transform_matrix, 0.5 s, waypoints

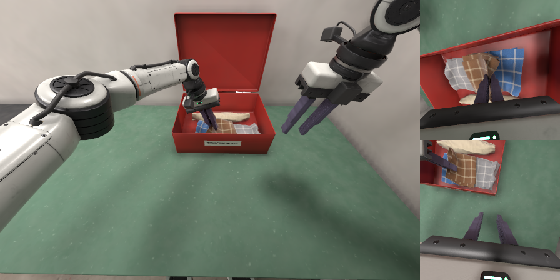R 457 -233 1012, 14 11 -98, 0 -99 -11, 40. L 637 -15 861, 6 -34 -94, 7 94 -33, 7. Base. Head 0 46. Camera 151 0 1281, 70 0 -72, 0 -100 0
right matrix: 0.989 -0.002 0.145 0.457 -0.018 -0.994 0.105 -0.233 0.144 -0.106 -0.984 1.012; gripper: 0.040
left matrix: -0.996 0.070 0.061 0.637 0.045 0.941 -0.336 -0.015 -0.080 -0.332 -0.940 0.861; gripper: 0.007
base: 0.000 0.000 0.000
head: 0.002 0.799

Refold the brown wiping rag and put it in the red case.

right matrix: 0.989 -0.005 0.145 0.456 -0.020 -0.995 0.103 -0.233 0.143 -0.105 -0.984 1.013
left matrix: -0.996 0.052 0.071 0.637 0.032 0.967 -0.252 -0.008 -0.082 -0.249 -0.965 0.846; gripper: 0.005
head: 0.005 0.799
